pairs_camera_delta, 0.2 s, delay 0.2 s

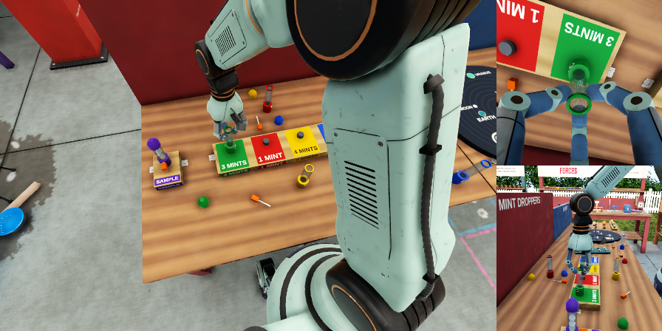R -62 -107 674, 0 47 88, -100 0 0, 19, tips 0 -18 145, 16 8 146, -14 8 145. Base. Head -14 62. Camera 685, 0 -47 -88

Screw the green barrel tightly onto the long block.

position x=+0 y=+0 z=-1 rotation rx=+0.2 ry=-20.3 rz=-37.9 grip=-14 thumb thumb_x=+1 thumb_y=+22 thumb_z=-12 index index_x=-28 index_y=-13 index_z=-19 middle middle_x=+24 middle_y=-18 middle_z=-19 | head pan=+0.1 tilt=+0.0
